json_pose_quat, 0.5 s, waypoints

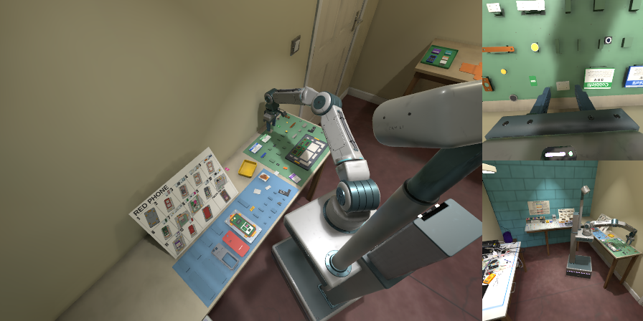R 727 -54 40, -1 0 -100, -44 90 1, 48. Base. Camera -121 480 985, 58 -21 -79, -43 -90 -8
{"arm": {"position": [0.727, -0.054, 0.040], "rotation": [0.002, 0.224, -0.975, -0.002], "gripper": 0.048}, "base": [0.000, 0.000, 0.000]}

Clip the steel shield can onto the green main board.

{"arm": {"position": [0.729, -0.052, 0.017], "gripper": 0.037}}
